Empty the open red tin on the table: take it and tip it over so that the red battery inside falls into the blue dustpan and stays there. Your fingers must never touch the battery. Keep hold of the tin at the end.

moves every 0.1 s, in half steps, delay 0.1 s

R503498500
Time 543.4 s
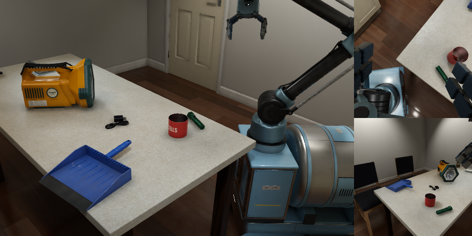C528 R570585594492580441406514531120

R500500500501496502500
R495502496505492507500
R484510492511484512500
R474520487517474517500
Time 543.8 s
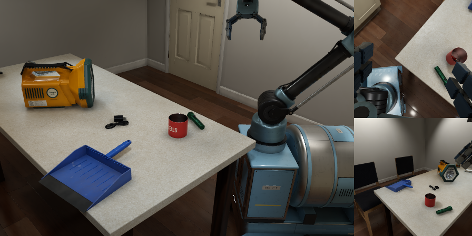C528 R568586593492582443404509526120

R460536482524460524500
R452550477529450531500
R446564475532444531500
R443576471533444533500
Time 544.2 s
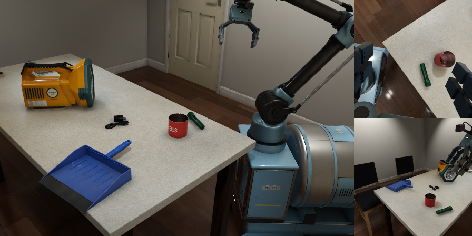C528 R558595589492590458401489494120

R443584471531442534500
R447588474530440533500
R446592475530440533500
R447594476530440533500
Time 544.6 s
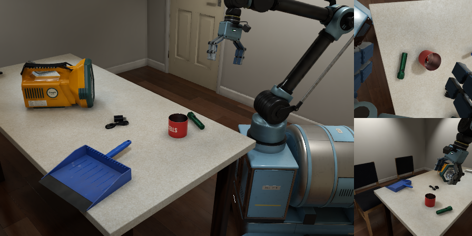C528 R548611585487595472414475456120

R449594477529440531500
R451594478531440530500
R453592479531440530500
R456588479531440530500
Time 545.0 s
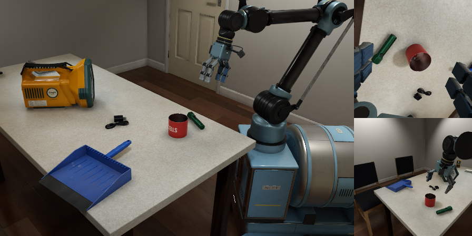C528 R537630580477596485447474420120

R459582483531440530500
R461578486531440530500
R466566487528446526500
R473552490525454522500
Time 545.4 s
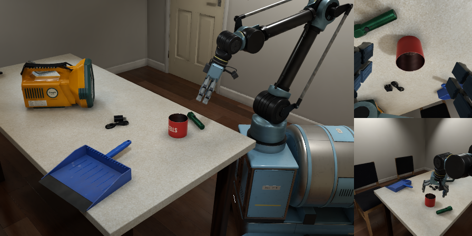C528 R527649576461592493494490401120

R481536494519466516500
R490522497511476512500
R496508498505488507500
R500500500502496503500
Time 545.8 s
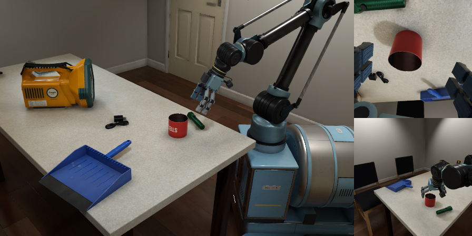C528 R524654575455589493513499401120

R502498499
hold
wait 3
R504496499
R504494499
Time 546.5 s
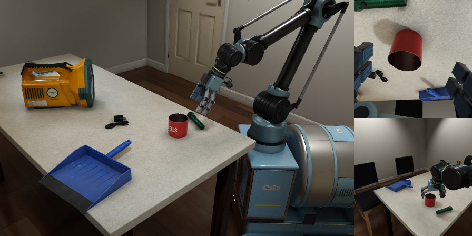C528 R523654575454589494514500401120

hold
hold
R503500500
R496506505
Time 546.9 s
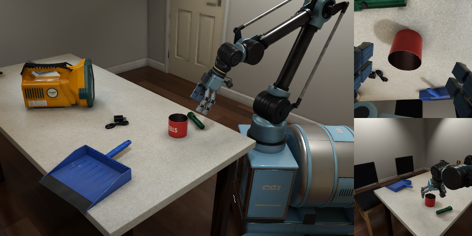C528 R524654575454589494513500401120

R487516509
R470532509
R459548507
R450558501
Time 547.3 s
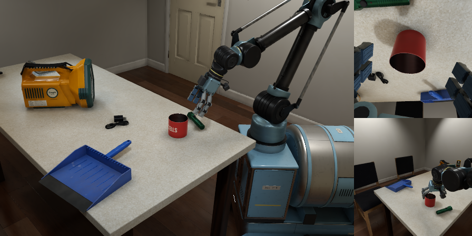C528 R519659577454589493514500401120

R451562496
R454558493
R461554493
R469546495
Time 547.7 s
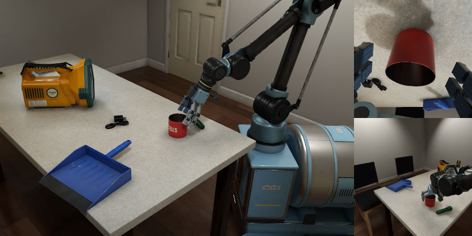C528 R508673576454589493514500401120

R478538496
R486524498
R492514499
R496506498
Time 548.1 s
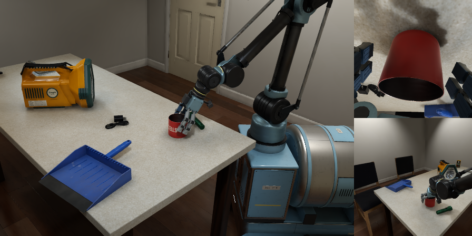C528 R504679576454589494514500401120

hold
hold
hold
R503496500500500500460
R503496500500500500460
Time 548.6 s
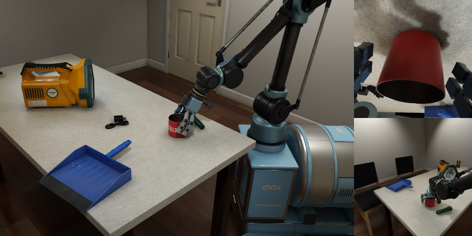C528 R504680576454589494514500401119

R503496500500500500460
R502498499500500500460
R502498499500500500460
R502498499500500500490
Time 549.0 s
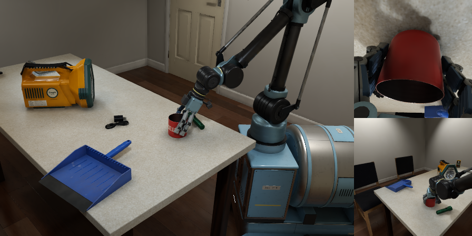C528 R504680576454589494514500401084

R502498499500500500490
R503498500500500500490
hold
hold
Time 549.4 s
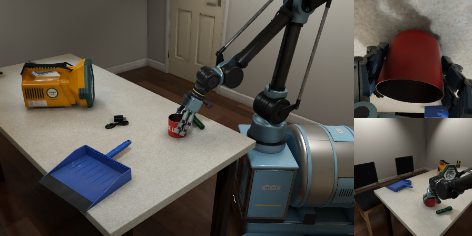C528 R504680576454589494514500401084

R502498499
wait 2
R502486499
R502470499
R502442499
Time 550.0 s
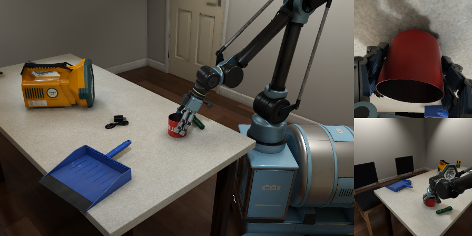C528 R504678576455589494514500401084

R500418497500502500500
R491396487500514497500
R476390473501528494500
R459410456501546487500
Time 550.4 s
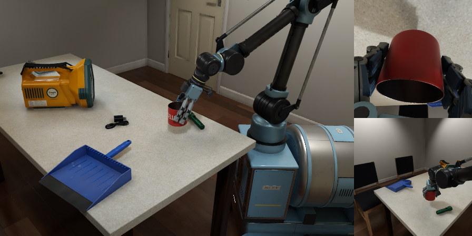C528 R502659573457590498504500400084

R447438442497558482500
R437462432496566476500
R433474425492566474500
R423484415489564474500
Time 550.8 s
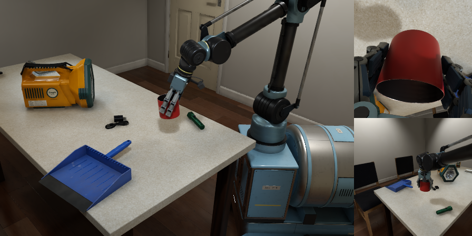C528 R490649561473596511462500408084

R417490407486562473500
R414494402482558474500
R411498401478556476500
R410502400475552478500
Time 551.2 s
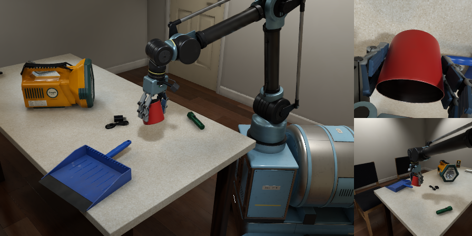C528 R473648542494600507428501431084

R409506398473550482500
R409508398471548484500
R409508398468546486500
R407510399466542487500
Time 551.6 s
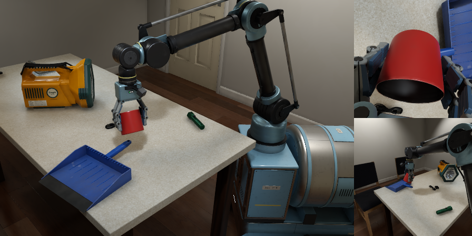C528 R456650524506599491410501456084

R408510401464542491500
R407510399463540492500
R409510398458540496500
R407512399454540498500
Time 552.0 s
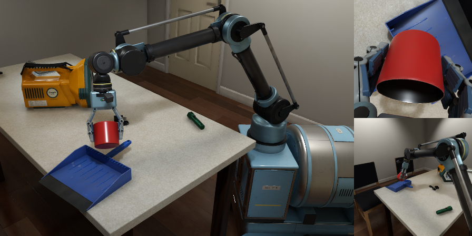C528 R437653504507594466401501483084

R410512404450538498500
R422510418450532501500
R441508437455524505500
R464502459465516505500
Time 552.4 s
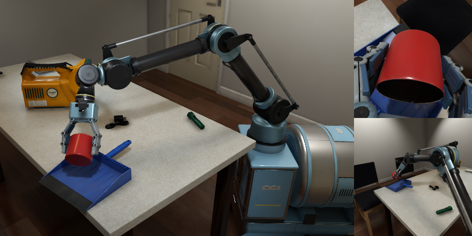C528 R419656484495576435400501508084

R479500478476508504500
R493496493
hold
hold
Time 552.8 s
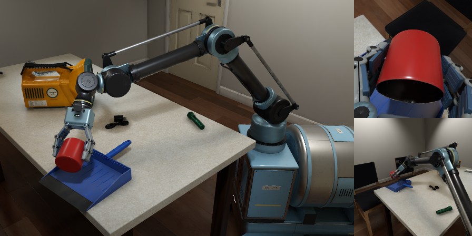C528 R416657481492569428401500512084

hold
R502504503494500502500
R505512507487500502500
R506526515473500504500
R508534519463500504500
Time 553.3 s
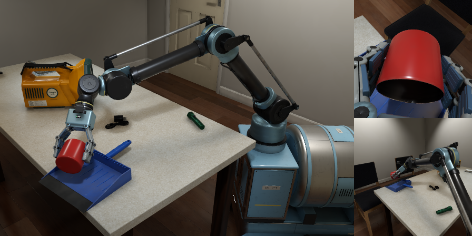C528 R416659482491564424401500512084

R508534521461500503500
R507526520465500503500
R504516517472500502500
R504510512478500503500
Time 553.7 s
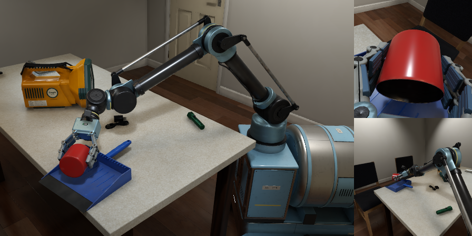C528 R418666486489543410401500512084

R504504509484500502500
R505502507487500502500
R505498507488500501500
R502496506487500502500
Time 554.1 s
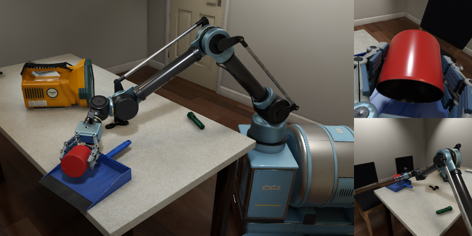C528 R418667487488532406401500512084

R502494506488500501500
R502496506488500501500
R503494508488500501500
R502492506487500502500
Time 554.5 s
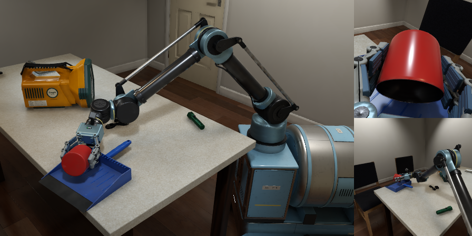C528 R418667489488524404401501512084

R502490506487498502500
R502486506485500503500
R501480509482500503500
R504476509481500504500
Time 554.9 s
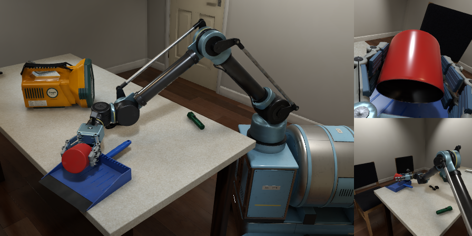C528 R418665490488514402401500512084

R503478508484500502500
R503482505488500501500
R504484502500500500500
R506484501512498499500
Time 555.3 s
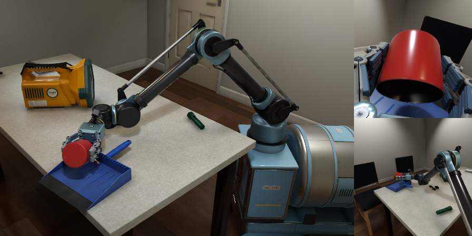C528 R418662491488505401401500512084

R509474499529498496500
R513466498544498496500
R524454500560496495500
R531452503570492495500
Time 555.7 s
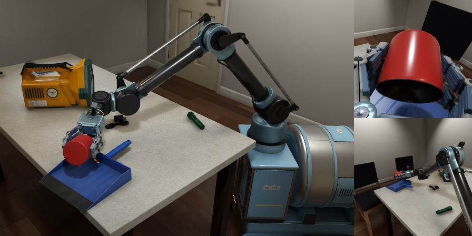C528 R421656491491533406400500510084

R539452504573490495500
R545456505574490497500
R554460504575488499500
R559464505576484500500
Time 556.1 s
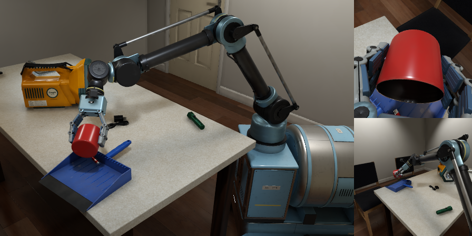C528 R428648493498571429400500504084

R567470504574482501500
R573472507574482504500
R581476507573480507500
R585480506573478510500
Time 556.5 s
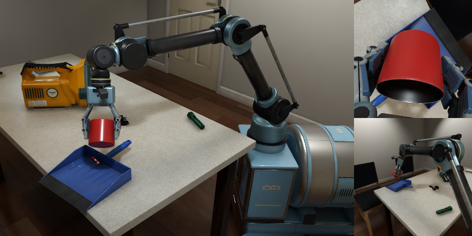C528 R443642495502598480400500490084

R589486506574478511500
R592488506572478513500
R587492505562480512500
R577494505551482510500
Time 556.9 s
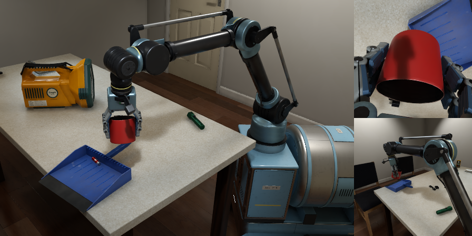C528 R458639496494597522403499477084

R556498502536488509500
R539500500523492506500
R519502499511496502500
hold
